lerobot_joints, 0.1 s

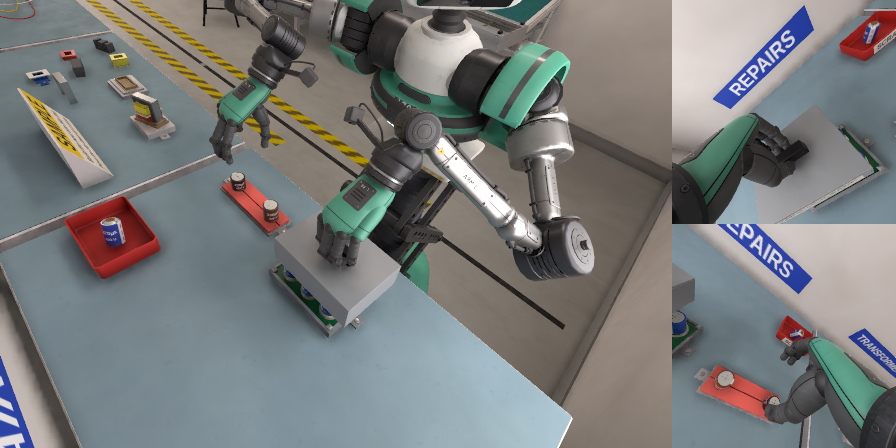R joints 110 60 -92 131 -117 84 -103, 460 -150 1006, 1 0 -100, 100 -8 1, 72, tips 15 3 124, 24 90 125, 7 90 125, -10 40 66, -22 39 60. L joints 61 43 -38 122 46 -100 46, 499 151 1007, 0 1 -100, -100 8 0, 11, tips 15 -32 124, 21 -58 126, 4 -58 126, -13 -58 122, -28 -54 109. Torso joints 229. Base. Camera 785 361 1453, -53 -41 -74, -69 71 10
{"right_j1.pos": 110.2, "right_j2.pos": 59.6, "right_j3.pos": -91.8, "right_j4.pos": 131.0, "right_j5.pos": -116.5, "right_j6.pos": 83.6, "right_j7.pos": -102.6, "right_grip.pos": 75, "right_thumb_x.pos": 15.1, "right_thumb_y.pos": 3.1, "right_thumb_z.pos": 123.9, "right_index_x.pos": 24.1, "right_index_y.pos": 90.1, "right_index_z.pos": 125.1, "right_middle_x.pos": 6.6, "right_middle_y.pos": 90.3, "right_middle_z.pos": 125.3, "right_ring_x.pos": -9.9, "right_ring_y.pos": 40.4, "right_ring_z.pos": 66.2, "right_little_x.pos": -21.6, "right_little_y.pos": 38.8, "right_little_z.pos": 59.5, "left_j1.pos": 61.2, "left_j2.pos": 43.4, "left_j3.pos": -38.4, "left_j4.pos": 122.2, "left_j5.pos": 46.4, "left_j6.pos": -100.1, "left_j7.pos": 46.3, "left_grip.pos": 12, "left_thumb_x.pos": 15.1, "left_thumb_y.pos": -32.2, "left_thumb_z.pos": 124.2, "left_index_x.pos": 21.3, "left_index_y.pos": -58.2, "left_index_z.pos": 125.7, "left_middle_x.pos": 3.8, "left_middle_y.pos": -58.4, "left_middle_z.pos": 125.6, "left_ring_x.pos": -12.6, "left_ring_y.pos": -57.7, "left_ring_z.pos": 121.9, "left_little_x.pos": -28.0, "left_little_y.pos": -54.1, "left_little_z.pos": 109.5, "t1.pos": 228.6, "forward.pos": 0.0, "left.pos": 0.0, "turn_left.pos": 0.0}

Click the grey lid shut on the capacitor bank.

{"right_j1.pos": 110.4, "right_j2.pos": 66.1, "right_j3.pos": -90.7, "right_j4.pos": 132.7, "right_j5.pos": -114.0, "right_j6.pos": 80.0, "right_j7.pos": -110.7, "right_grip.pos": 75, "right_thumb_x.pos": 15.1, "right_thumb_y.pos": 3.4, "right_thumb_z.pos": 123.9, "right_index_x.pos": 24.1, "right_index_y.pos": 90.3, "right_index_z.pos": 125.1, "right_middle_x.pos": 6.6, "right_middle_y.pos": 90.2, "right_middle_z.pos": 125.1, "right_ring_x.pos": -10.0, "right_ring_y.pos": 40.4, "right_ring_z.pos": 65.7, "right_little_x.pos": -21.3, "right_little_y.pos": 38.8, "right_little_z.pos": 59.6, "left_j1.pos": 60.4, "left_j2.pos": 40.6, "left_j3.pos": -41.5, "left_j4.pos": 122.5, "left_j5.pos": 43.0, "left_j6.pos": -99.8, "left_j7.pos": 48.4, "left_grip.pos": 0, "left_thumb_x.pos": 16.8, "left_thumb_y.pos": -50.2, "left_thumb_z.pos": 118.2, "left_index_x.pos": 20.5, "left_index_y.pos": -46.5, "left_index_z.pos": 121.4, "left_middle_x.pos": 4.2, "left_middle_y.pos": -55.5, "left_middle_z.pos": 124.9, "left_ring_x.pos": -11.9, "left_ring_y.pos": -56.0, "left_ring_z.pos": 121.7, "left_little_x.pos": -28.0, "left_little_y.pos": -54.0, "left_little_z.pos": 109.5, "t1.pos": 228.6, "forward.pos": 0.0, "left.pos": -0.1, "turn_left.pos": 0.0}
